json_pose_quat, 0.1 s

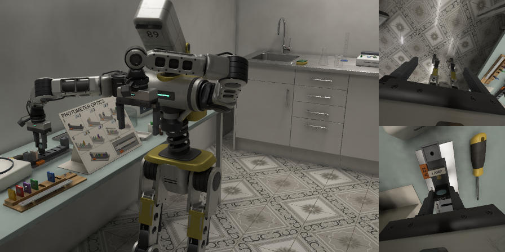R 69 -691 884, 0 0 -100, -2 -100 0, 35. L 448 126 1216, 0 0 -100, 0 -100 0, 110. Base. Camera 1479 832 1639, -84 -44 -32, -46 89 0
{"right": {"position": [0.069, -0.691, 0.884], "rotation": [0.000, 1.000, -0.010, 0.002], "gripper": 0.035}, "left": {"position": [0.448, 0.126, 1.216], "rotation": [0.000, 1.000, 0.001, 0.000], "gripper": 0.110}, "base": [0.000, 0.000, 0.000]}

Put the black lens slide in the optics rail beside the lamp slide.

{"right": {"position": [0.068, -0.690, 0.879], "gripper": 0.025}, "left": {"position": [0.449, 0.126, 1.216]}}
